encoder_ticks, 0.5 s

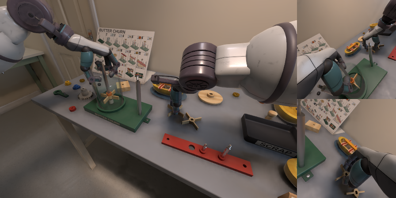R joints 144 25 -102 121 64 -73 86, 647 109 42, 0 0 -100, 95 30 0, 25, tips 21 35 153, 33 81 155, 10 81 154. L joints 23 84 39 128 97 -74 20, 561 379 150, -3 -17 -98, -94 34 -3, 17, tips 25 -31 134, 26 -82 135, 9 -55 83. Torso joints 262. Base. Camera 261 39 373, 71 36 -61, 45 -89 0
3688,2330,893,3424,2772,1222,3021,25,21,35,153,33,81,155,10,81,154,2305,3000,2493,3501,3155,1211,2279,17,25,-31,134,26,-82,135,9,-55,83,262,0,0,2048

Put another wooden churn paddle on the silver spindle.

3739,2304,940,3382,2864,1217,2958,10,23,47,150,33,75,153,9,75,152,2333,3086,2511,3431,3230,1204,2267,16,25,-32,134,25,-84,136,9,-54,92,261,0,0,2048
